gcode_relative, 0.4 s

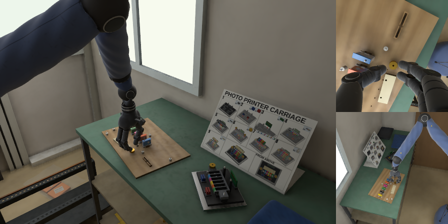R 249 -846 54, 1 0 -100, -43 91 0, 27, tips 0 -25 176, 15 25 178, -15 24 178. Base. Camera -692 -567 736, 79 -39 -47, -45 -89 -1

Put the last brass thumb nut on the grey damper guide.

G91 G1 X-1.2 Y-0.5 Z-3.4
